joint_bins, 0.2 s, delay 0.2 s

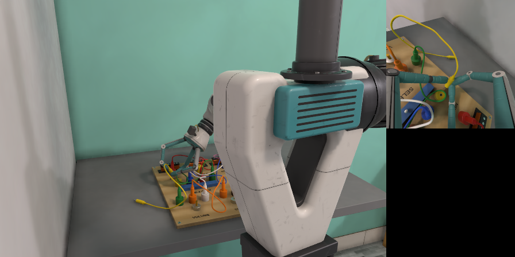R joints 81 45 -92 107 113 -46 39, 534 22 45, -9 73 -68, 99 13 0, 5, tips 0 -12 165, 5 6 164, -4 6 164. Torso joints 333. Base. Camera -316 320 516, 86 -40 -31, -43 -90 -1

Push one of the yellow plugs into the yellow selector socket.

128 131 130 128 130 125 125 0 128 128 128 128 128 128 128 128 128 128 128 128 128
